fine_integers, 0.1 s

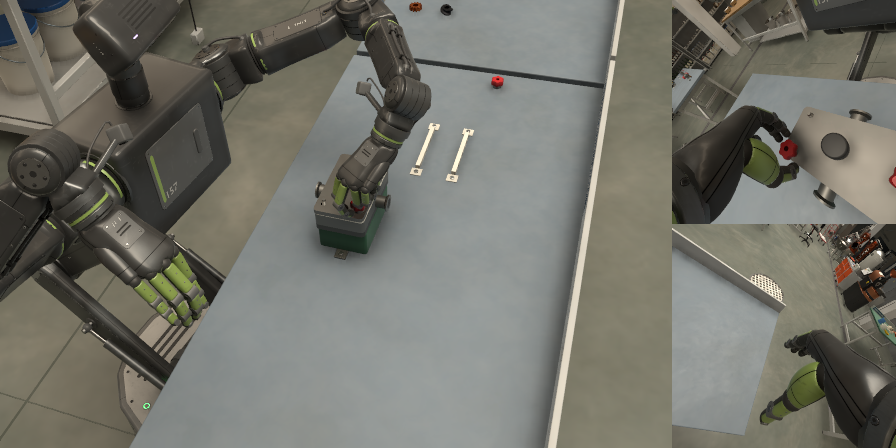R 379 -355 355, 0 0 -100, 100 0 0, 96, tips 15 -12 123, 21 106 124, 4 106 125, -13 107 122, -28 104 102. L 425 94 137, -1 2 -100, 42 91 1, 41, tips 15 -19 124, 24 -75 125, 6 -75 125, -10 -40 65, -22 -39 59. Base. Camera 915 -759 1092, -38 59 -72, 88 48 -7
37887,-35544,35531,-22194,-22190,16,9600,1497,-1204,12307,2110,10564,12424,396,10632,12533,-1253,10667,12163,-2814,10435,10223,42544,9395,13713,-6751,-30583,-259,4059,1482,-1894,12384,2360,-7456,12500,636,-7452,12490,-961,-3994,6465,-2161,-3924,5926,0,0,0

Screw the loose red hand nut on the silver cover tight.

37862,-35570,35541,-22207,-22198,16,9600,1492,-1200,12307,2112,10562,12425,393,10631,12533,-1256,10666,12164,-2816,10434,10224,42412,9357,13662,490,-31357,-227,4088,1494,-1904,12386,2411,-7492,12483,639,-7478,12470,-961,-3998,6569,-2122,-3926,5912,13,-9,0
